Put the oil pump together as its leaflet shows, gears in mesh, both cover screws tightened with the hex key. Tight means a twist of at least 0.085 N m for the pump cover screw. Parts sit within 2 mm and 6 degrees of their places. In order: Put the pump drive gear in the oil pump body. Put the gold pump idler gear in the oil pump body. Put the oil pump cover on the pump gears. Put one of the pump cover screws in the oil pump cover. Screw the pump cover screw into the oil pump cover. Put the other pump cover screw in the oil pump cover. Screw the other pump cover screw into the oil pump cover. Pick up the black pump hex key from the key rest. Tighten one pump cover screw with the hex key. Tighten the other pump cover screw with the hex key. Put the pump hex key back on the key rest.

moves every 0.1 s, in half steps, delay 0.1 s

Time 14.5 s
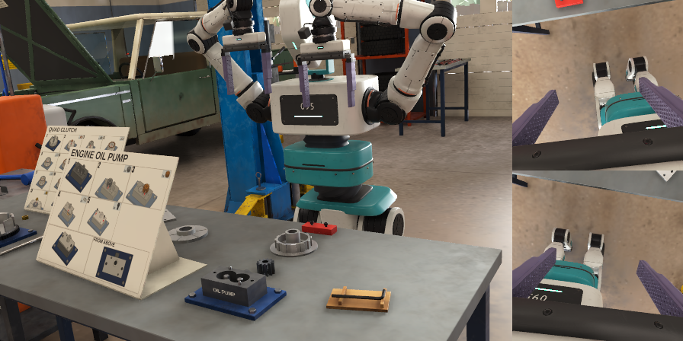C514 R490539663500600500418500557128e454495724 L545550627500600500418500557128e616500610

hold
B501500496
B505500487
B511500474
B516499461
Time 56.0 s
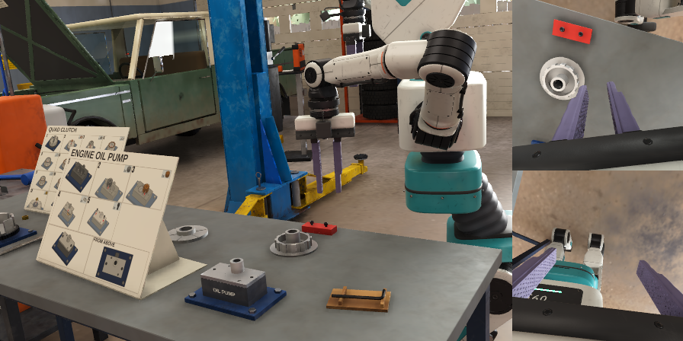C514 R571540662500600500532500595128e621495714 L533589551500600500598500480030e582516494

hold
hold
L499520525
L498540551
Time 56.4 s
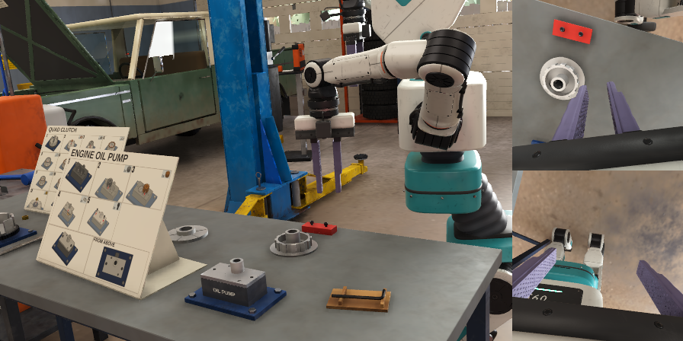C514 R572540661500600500532500595128e621495714 L533589551500600500598500480030e582516494

L494560579
L493572598500498500500
L496570584
L498556558e440492549
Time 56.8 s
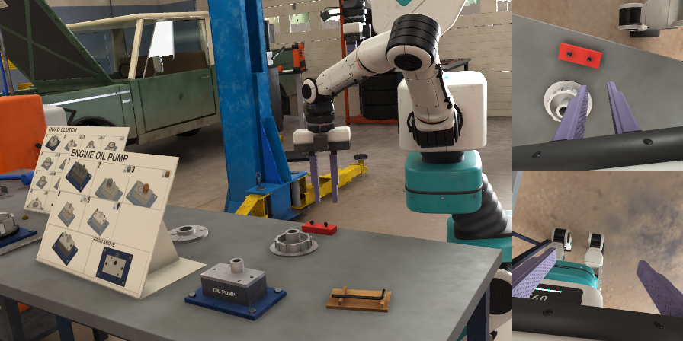C514 R572540661500600500532500595128e621495714 L533601567500600499598499480030e568506507

L498532529e466510515
Le490508497
hold
hold
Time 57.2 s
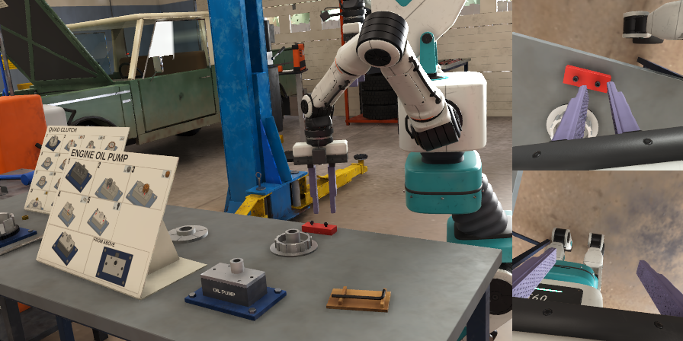C514 R572540661500600500532500595128e621495714 L532609574500600499598500481030e559505514

L500512500502500501490
L500524500
L500530500
L500530500
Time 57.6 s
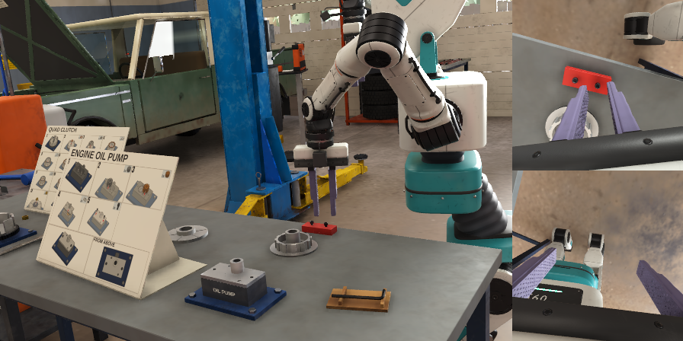C514 R572540661500600500532500595128e621495714 L532611574500600500598500480030e558506514

L500524500e484508504
L500516500e487512496
L500508500e493510496
hold
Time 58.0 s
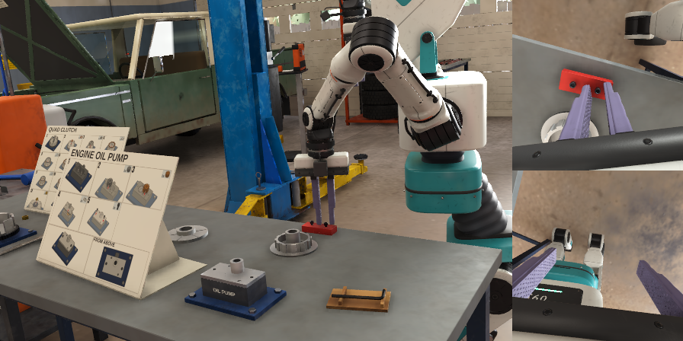C514 R572540661500600500532500595128e621494714 L532616574500600500598500481020e555508515

hold
L500498500500500500480
hold
hold
hold
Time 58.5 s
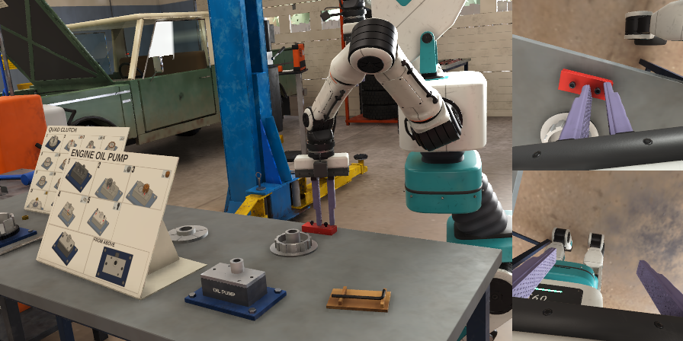C514 R572540661500600500532500595128e621495714 L532617574500600500598500481015e555508515

hold
hold
hold
hold
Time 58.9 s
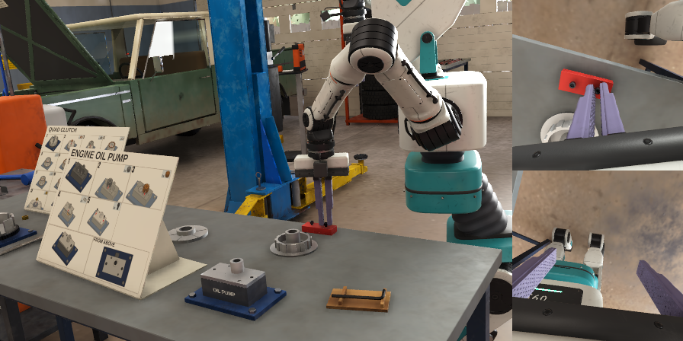C514 R572540661500600500532500595128e621495714 L532617574500600500598500481009e555508515

L500474500
L495446496500496500500
L468438474500480500500
L436446448500464500500
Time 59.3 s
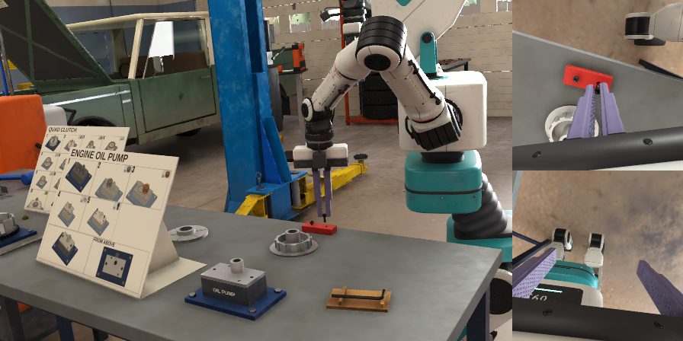C514 R572540661500600500532500595128e621495714 L531609573499600501599501484009e558507513

L416464430500456500500
L406480421498454499500e501518482
L404488416496456499500e491518489
L405490412498456501500
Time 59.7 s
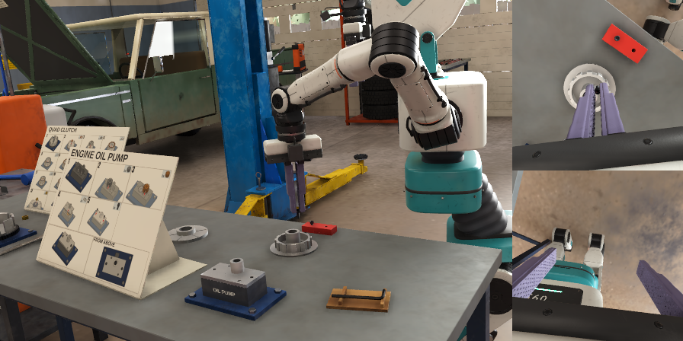C514 R572540661500600500532500595128e621495714 L512601558501600501599499517009e562511506

L407486411498454501500
L410482407498454501500
L416482403498456501500
L421484398498456501500
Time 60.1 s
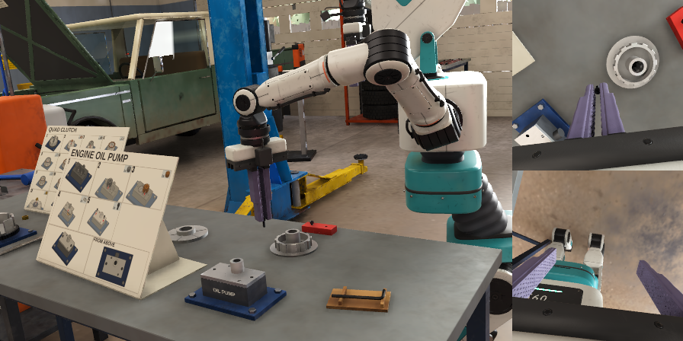C514 R572540661500600500532500595128e621495714 L492598538501600502587499549009e559513506

L427484393498456501500
L434486391496456501500e463522512
L436498390496454501500
L441516395498456501500
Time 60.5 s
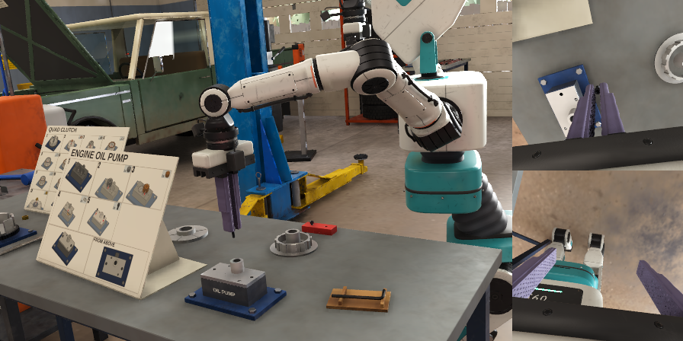C514 R572540661500600500532500595128e621495714 L477594515501600501566499575009e552517509

L457534425498466501500
L476544460498478501500
L488530484498490501500
hold
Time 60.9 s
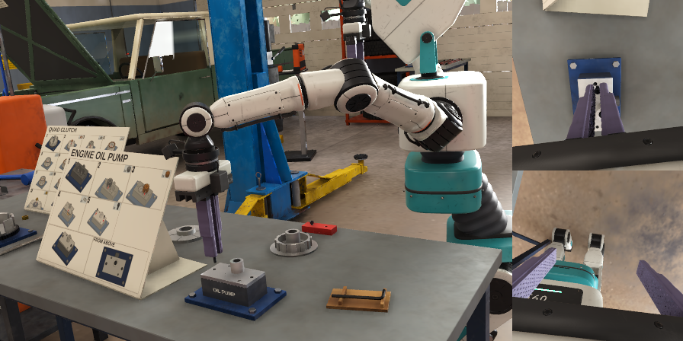C514 R572540661500600500532500595128e621495714 L469602501500600501547499588009e543525512

hold
hold
L500500500500498500500
L500502500500486500500
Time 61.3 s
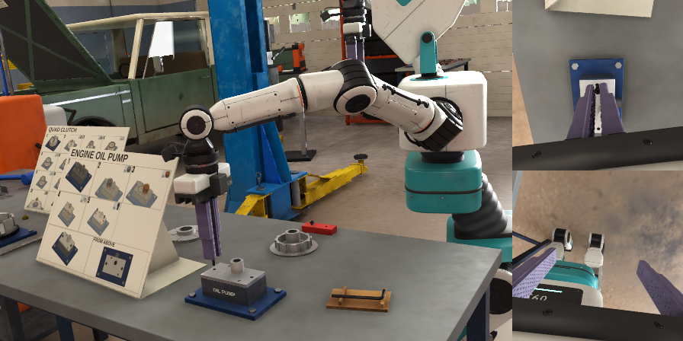C514 R572540661500600500532500595128e621495714 L469602501500600500546500589009e543526512

L500502500500472500500
L500502500500468500500
L499502502500468500500
L498502499500468500500
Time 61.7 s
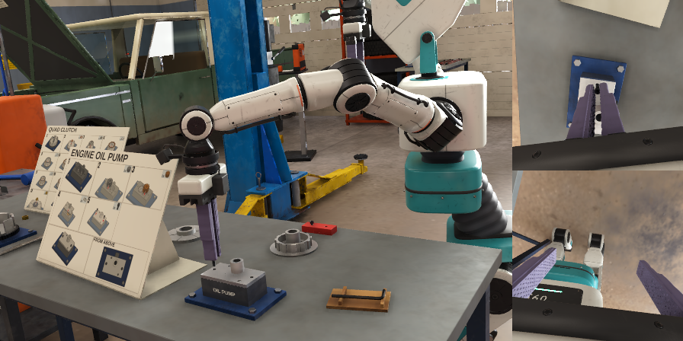C514 R572540661500600500532500595128e621495714 L469602501500600500528500596009e542526512

L498502499500470500500
L500506500500482500500
L500510500
L500510500
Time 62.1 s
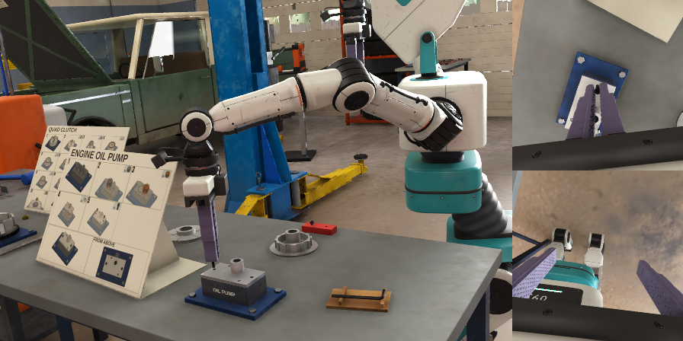C514 R572540661500600500532500595128e621495714 L468603501500600500511500599009e542525513

L500510500
L500510500
L500510500
L500510500
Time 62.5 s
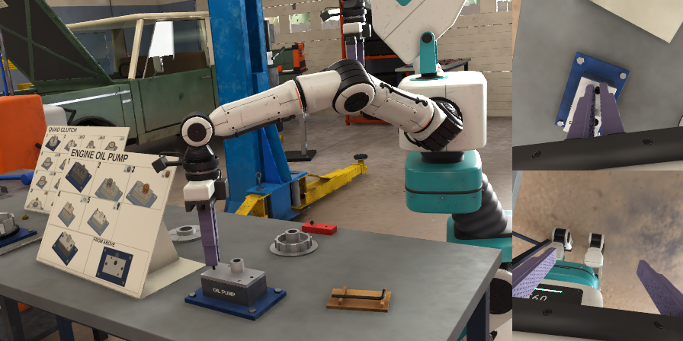C514 R572540661500600500532500595128e621495714 L468605501500600500511500599009e542526513

L500510500
L500506500
hold
hold
L499502502500546500500
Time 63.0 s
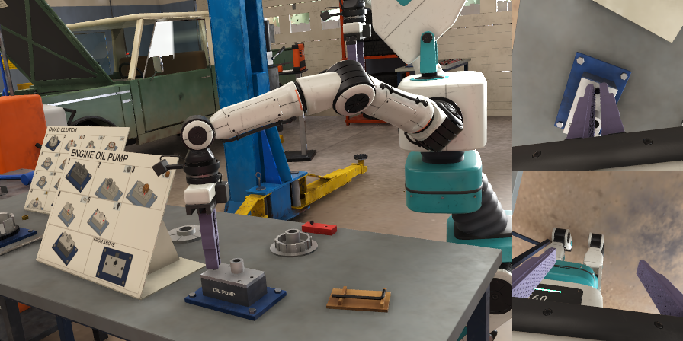C514 R572540661500600500532500595128e621494714 L468607501500600500511500599009e542526513

L499504502500592500500
L499504502500606500500e506514485
L499504502500608500500
L499504502500610500500
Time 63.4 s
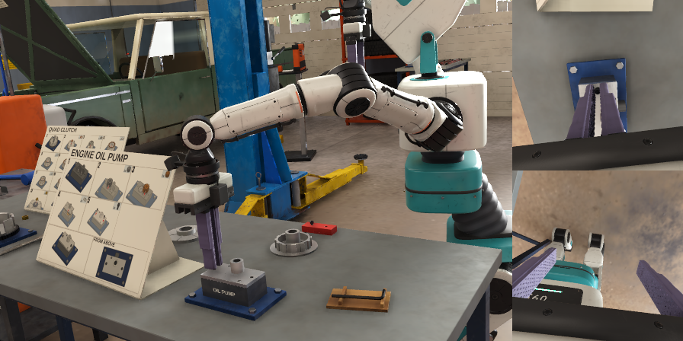C514 R572540661500600500532500595128e621495714 L468607501500600500561500579009e542528511

L499504502500610500500
L499504502500610500500
L499504502500610500500
L499504502502610501500
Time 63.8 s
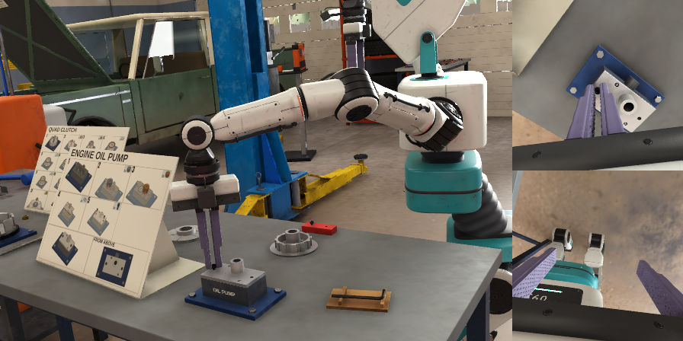C514 R572540661500600500532500595128e621495714 L469607501500600499600500508009e543530509

L499504502502610501500e503514488
L499504502500610500500
L499504502500610500500
L499504502500608500500
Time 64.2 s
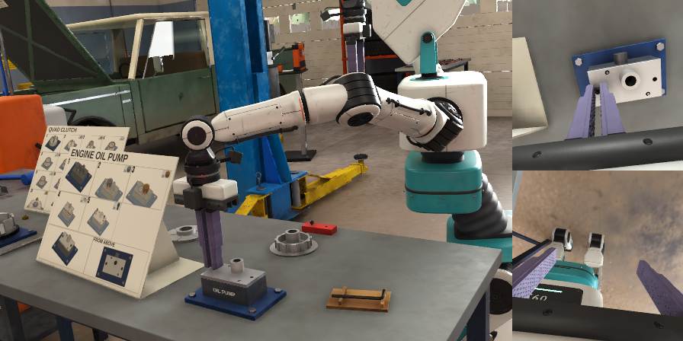C514 R572540661500600500532500595128e621495714 L469607501500600499573500432009e543532508

L499504502500608500500
L499504502500610500500e500512492
L499504502501610498500
L499504502501610498500
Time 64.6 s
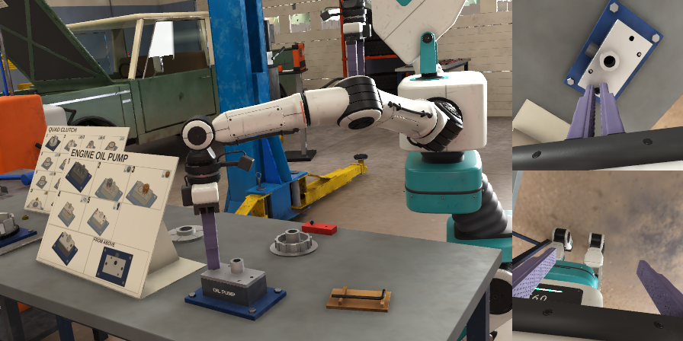C514 R572540661500600500532500595128e621495714 L469607501499600499499499400009e544534506

L499504502500610500500
L499504502500610500500
L499504502500610500500e500510494
L499504502501610498500
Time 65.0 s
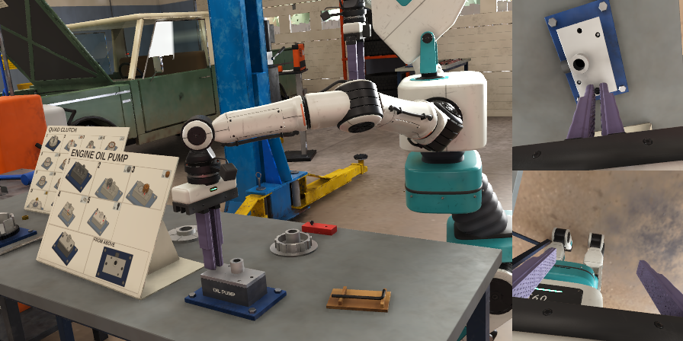C514 R572540661500600500532500595128e621495714 L469607501499600499426499433009e544535506

L499504502501610498500
L499504502500610500500
L499504502500610500500
L499504502501610498500e499512498
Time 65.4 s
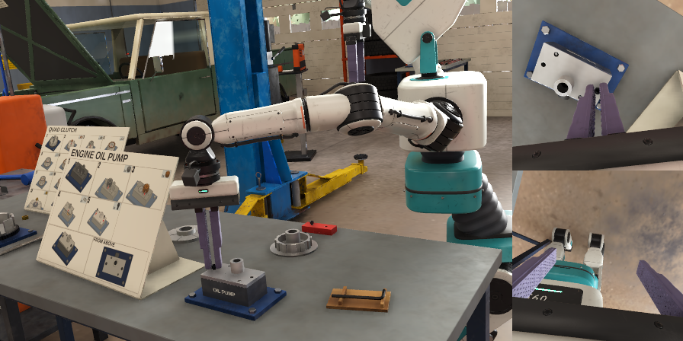C514 R572540661500600500532500595128e621495714 L469607501499600499402499520009e544536505

L499504502501610498500
L499504502500608500500
L499504502500602500510
L499504502501564498506
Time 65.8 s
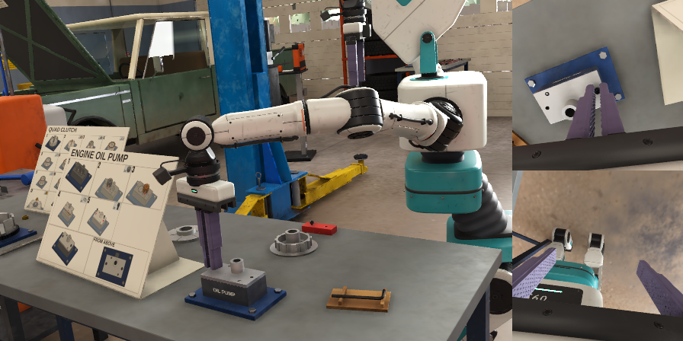C514 R572540661500600500532500595128e621495714 L468607501499600499440500580009e544538504

L499504502501522498500
hold
hold
hold
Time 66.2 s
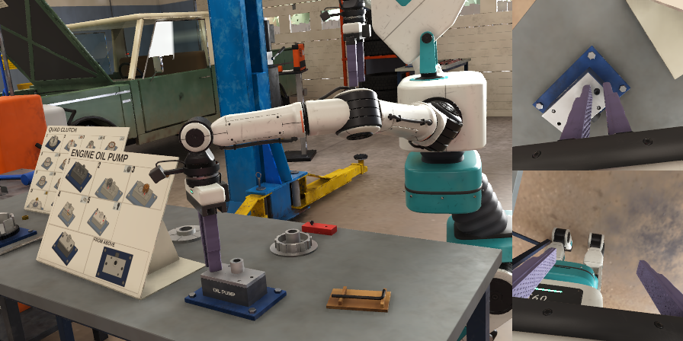C514 R572540661500600500532500595128e621495714 L468608501500600500465500594016e543538505

hold
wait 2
L500498500500452500500
L501498498500402500500e502500499
L501498498500386500500
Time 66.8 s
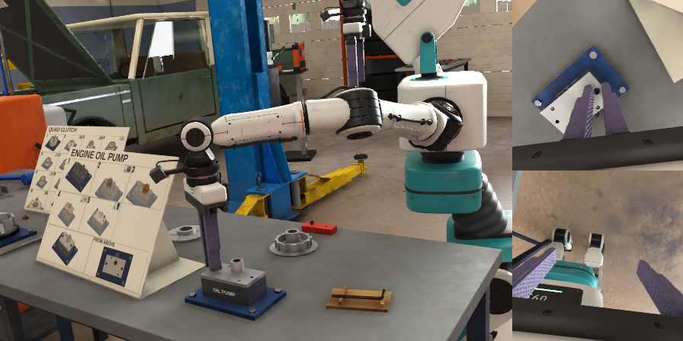C514 R572540661500600500532500595128e621495714 L468607501500600500452500587015e544538505

L502502499500386500500
L500500500500386500500
L499500502502386501500
L500498500502386501500
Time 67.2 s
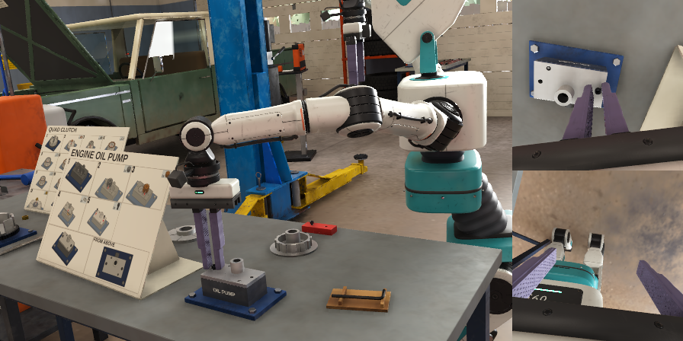C514 R572540661500600500532500595128e621494714 L469607501500600500402500519015e543537505

L500500500500384500500e502500501
L500500500500384500500
L500502500500386500500
L500500500500386500500
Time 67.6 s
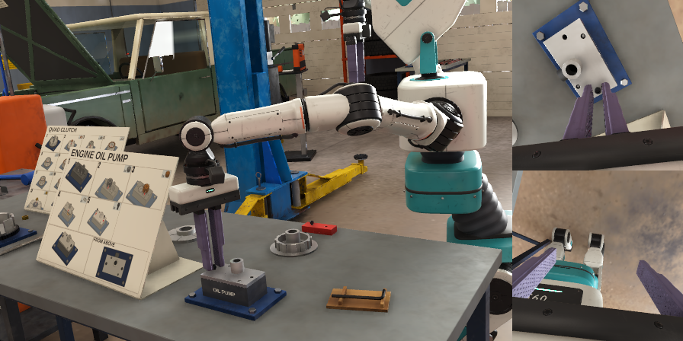C514 R572540661500600500532500595128e621495714 L469607501500600500423500436015e544536505

L500498500500386500500
L500500500500386500500
L500500500500386500500e502496501
L500500500500384500500
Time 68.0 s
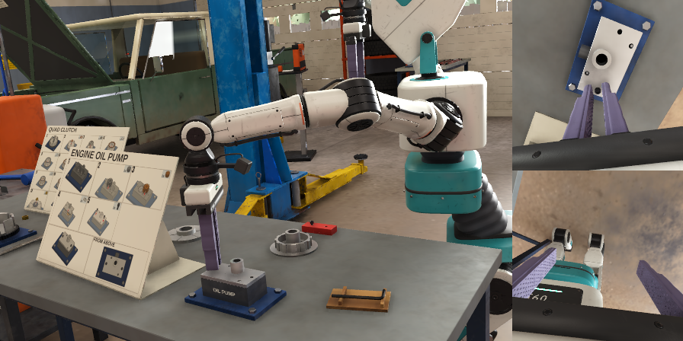C514 R572540661500600500532500595128e621495714 L469607501500600500510500401015e543534507

L500500500500384500500
L500500500500386500500
L500500500500386500500
L500500500500386500500
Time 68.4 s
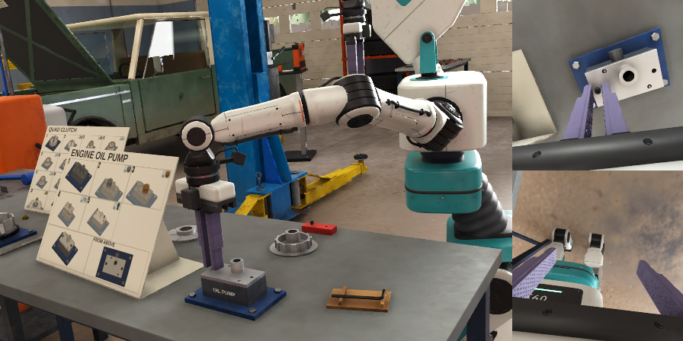C514 R572540661500600500532500595128e621494714 L469607501500600500583500445015e543531508

L500500500500386500500e499494504
L500500500500386500500
L500500500500386500500
L500500500500386500500
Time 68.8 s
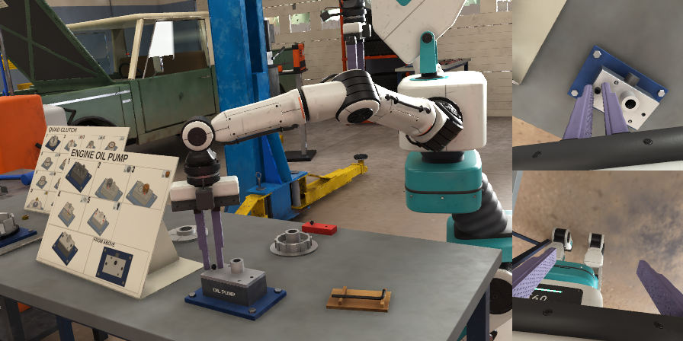C514 R572540661500600500532500595128e621494714 L469607501500600500598500518015e543530509

L500500500500384500500
L500500500500384500500e495494509
L500500500502394501485
L500500500502434501500
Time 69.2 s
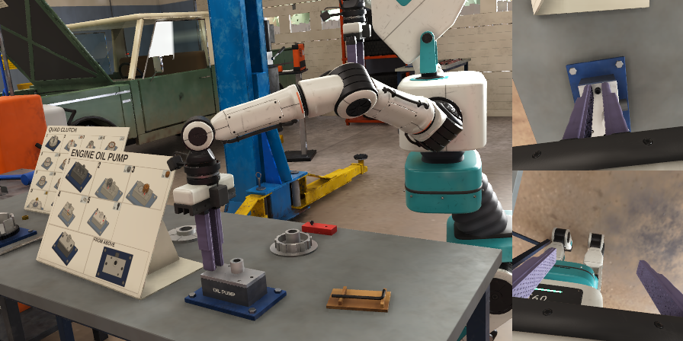C514 R572540661500600500532500595128e621495714 L468607501499600499548501588015e542528511

hold
hold
hold
hold
hold
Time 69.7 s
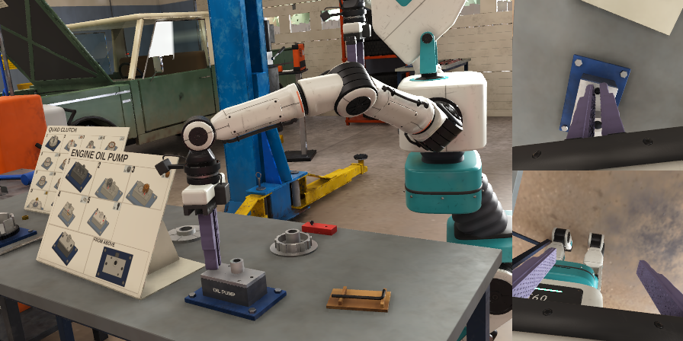C514 R572540661500600500532500595128e621495714 L468607501499600500521500598009e542527512

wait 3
L502502499
hold
hold
L502502501499548498500
L502502501499598498500
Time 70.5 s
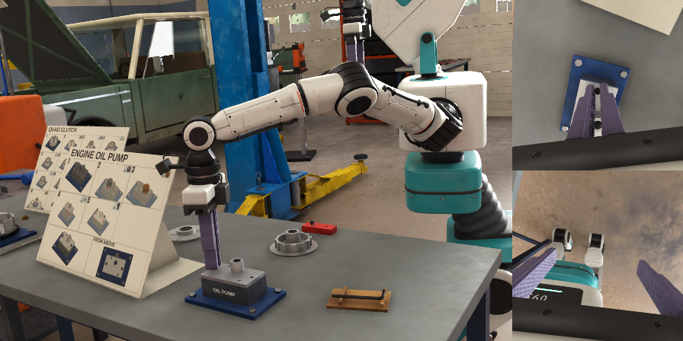C514 R572540661500600500532500595128e621495714 L468607501499600500526500597009e542528511

L502502499500616500500
L502502499500616500500
L502502499498616499500
L502502499498618499500
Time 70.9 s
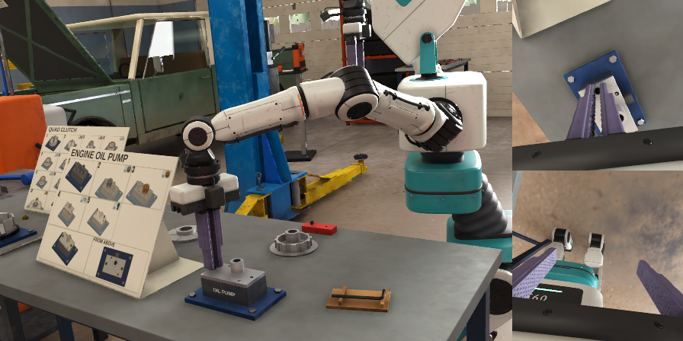C514 R572540661500600500532500595128e621495714 L468607501499600500585500552009e543529510

L502502499500618500500e502516486
L501502498500616500500
L501502498500616500500
L501502498498616499500
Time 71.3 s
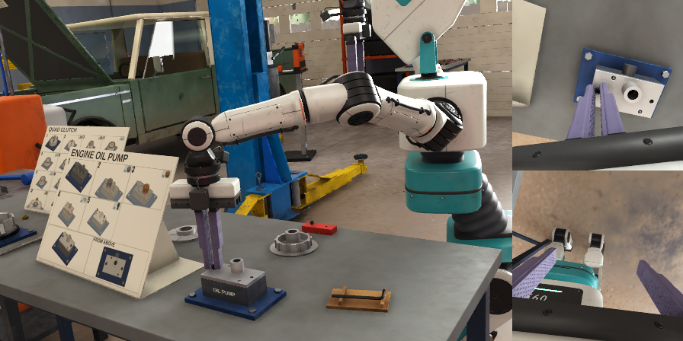C514 R572540661500600500532500595128e621495714 L469607501499600500594501466009e543532508

L501502498498616499500
L501502498500616500500
L501502498500616500500
L500502500500616500500e502514492
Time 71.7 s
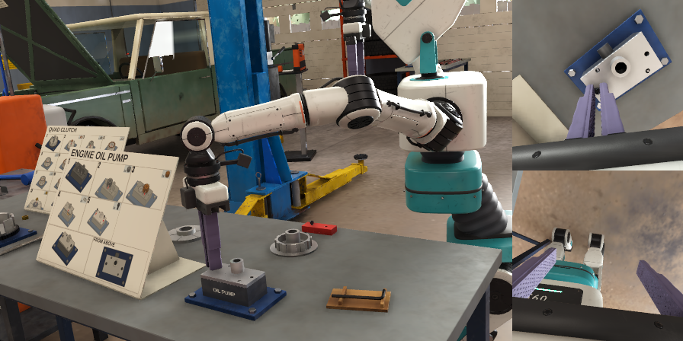C514 R572540661500600500532500595128e621495714 L469607501500600500533500406009e543533507

L500502500500616500500
L500502500500616500500
L500502500500616500500
L500502500500616500500
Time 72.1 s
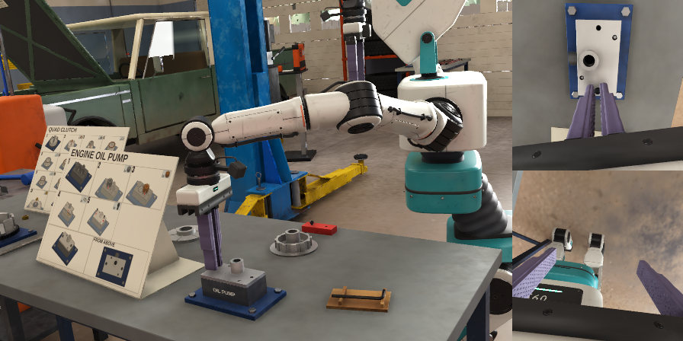C514 R572540661500600500532500595128e621495714 L469607501500600500447500415009e544535506

L500502500500616500500
L500502500500616500500
L500502500500616500500e502512494
L502502501500616500500
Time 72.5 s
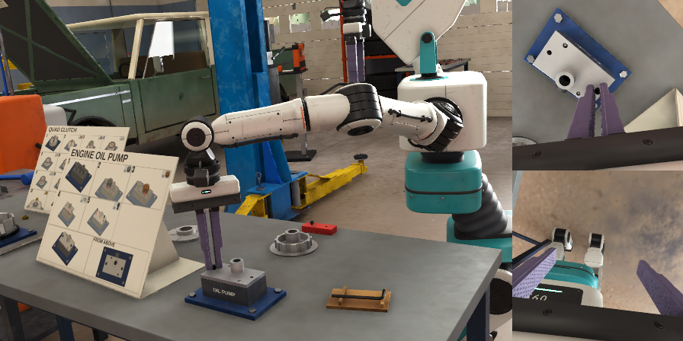C514 R572540661500600500532500595128e621495714 L469607501500600500401500487009e544536505

L502502501500616500500
L502502501500616500500
L502502501498616499500
L502502501498608499510
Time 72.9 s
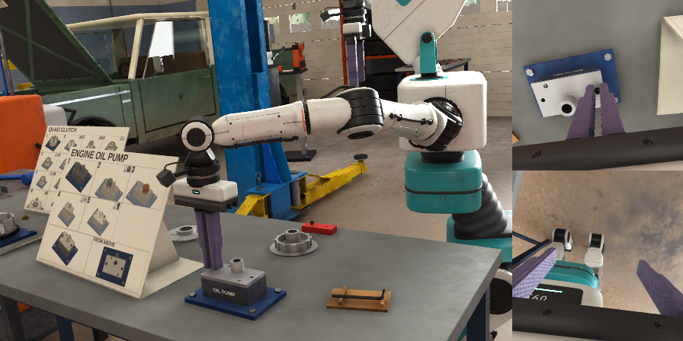C514 R572540661500600500532500595128e621495714 L468607501499600500428499569009e544538504

L502502501501568498506
hold
hold
hold
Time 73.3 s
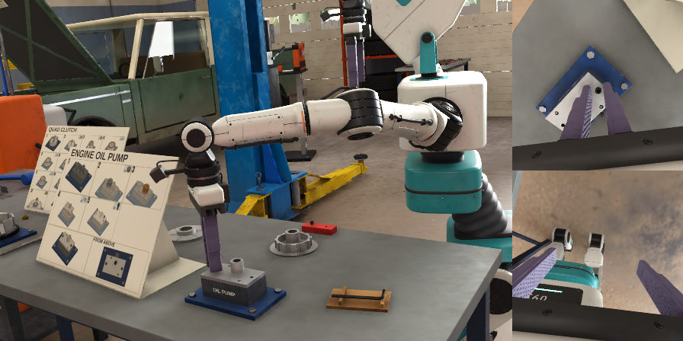C514 R572540661500600500532500595128e621495714 L469608501500600500472500596015e544538504

hold
hold
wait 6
L500498500500452500500e501504498
L499498502500402500500
